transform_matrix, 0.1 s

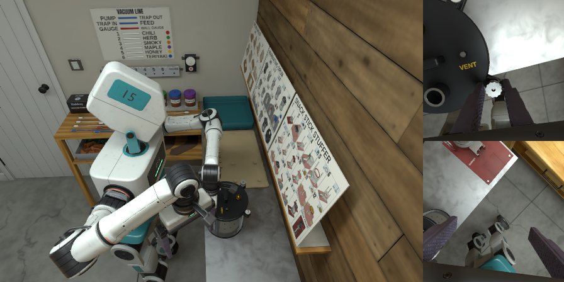R 359 -338 1294, 0 0 -100, -72 -70 0, 128. L 384 -99 1054, 0 -1 -100, 9 -100 1, 33. Base. Camera 481 -702 1997, -11 75 -66, 99 15 -1
right matrix: 0.696 -0.718 0.000 0.359 -0.718 -0.696 -0.001 -0.338 0.001 0.001 -1.000 1.294; gripper: 0.128
left matrix: 0.996 0.089 0.002 0.384 0.089 -0.996 -0.007 -0.099 0.001 0.007 -1.000 1.054; gripper: 0.033
base: 0.000 0.000 0.000

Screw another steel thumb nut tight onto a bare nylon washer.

right matrix: 0.696 -0.718 0.000 0.359 -0.718 -0.696 -0.001 -0.338 0.001 0.001 -1.000 1.295
left matrix: 0.996 0.089 0.002 0.384 0.089 -0.996 -0.008 -0.098 0.001 0.008 -1.000 1.061; gripper: 0.040
